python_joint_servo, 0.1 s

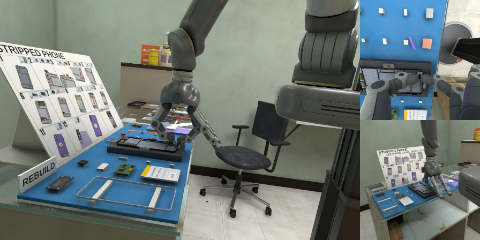R joints -71 41 -54 132 50 44 124, 418 155 39, 0 0 -100, -96 -26 0, 5, tips 0 -16 158, 30 121 160, 0 13 160, -30 122 159. Torso joints 906. Base. Camera 192 749 240, 34 -92 -21, -93 -37 10
arm.servo_j([-1.240, 0.724, -0.934, 2.301, 0.869, 0.761, 2.164])
arm.gripper.move(0.005)
arm.move_thumb(0.000, -0.016, 0.158)
arm.move_index(0.030, 0.121, 0.160)
arm.move_middle(0.000, 0.013, 0.160)
arm.move_ring(-0.030, 0.122, 0.159)
torso.move(0.906)
base.move(0.000, 0.000, 0.000)

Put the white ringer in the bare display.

arm.servo_j([-1.236, 0.727, -0.928, 2.300, 0.877, 0.757, 2.160])
arm.gripper.move(0.004)
arm.move_thumb(0.000, -0.015, 0.157)
arm.move_index(0.030, 0.123, 0.159)
arm.move_middle(0.000, 0.011, 0.159)
arm.move_ring(-0.030, 0.122, 0.160)
